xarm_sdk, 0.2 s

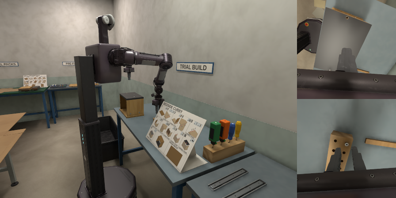R 458 -169 102, 0 0 -100, 100 0 0, 22. L 445 293 367, 0 0 -100, 100 0 0, 0. Base. Camera -436 -1140 556, 61 76 -24, 78 -63 0
right.set_servo_cartesian([457.9, -169.0, 102.2, -180.0, 0.0, 89.9])
right.set_gripper_position(173)
left.set_servo_cartesian([444.8, 293.0, 366.8, -179.8, -0.2, 89.8])
left.set_gripper_position(0)
base.move(0.0, 0.0, 0.0)

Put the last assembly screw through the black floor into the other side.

right.set_servo_cartesian([458.4, -169.7, 85.6, -180.0, 0.0, 89.9])
left.set_servo_cartesian([444.8, 292.8, 366.9, -179.8, -0.1, 89.8])
base.move(0.1, 0.0, 0.0)
